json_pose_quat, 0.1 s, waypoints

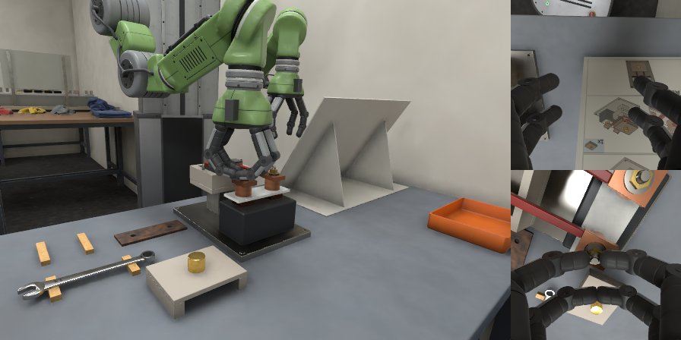R 484 -43 122, 0 0 -100, 75 66 0, 7, tips 19 -12 130, 18 11 131, -18 7 128, -18 -6 128. L 259 179 169, 0 0 -100, -20 98 0, 71, tips 18 44 147, 18 -43 146, -18 -44 147, -18 44 146. Base. Camera 948 -262 271, -86 45 -25, 46 89 5
{"right": {"position": [0.484, -0.043, 0.122], "rotation": [0.000, 0.411, 0.912, 0.001], "gripper": 0.007, "thumb": [0.019, -0.012, 0.130], "index": [0.018, 0.011, 0.131], "middle": [-0.018, 0.007, 0.128], "ring": [-0.018, -0.006, 0.128]}, "left": {"position": [0.259, 0.179, 0.169], "rotation": [0.001, 0.101, -0.995, 0.001], "gripper": 0.071, "thumb": [0.018, 0.044, 0.147], "index": [0.018, -0.043, 0.146], "middle": [-0.018, -0.044, 0.147], "ring": [-0.018, 0.044, 0.146]}, "base": [0.000, 0.000, 0.000]}

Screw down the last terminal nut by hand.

{"right": {"position": [0.483, -0.043, 0.120], "rotation": [0.000, 0.409, 0.912, 0.000], "gripper": 0.004, "index": [0.018, 0.011, 0.130]}, "left": {"position": [0.258, 0.179, 0.170], "rotation": [0.000, 0.105, -0.994, 0.001], "gripper": 0.072, "index": [0.018, -0.044, 0.146], "middle": [-0.018, -0.044, 0.146], "ring": [-0.018, 0.045, 0.146]}, "base": [0.001, 0.000, -0.001]}
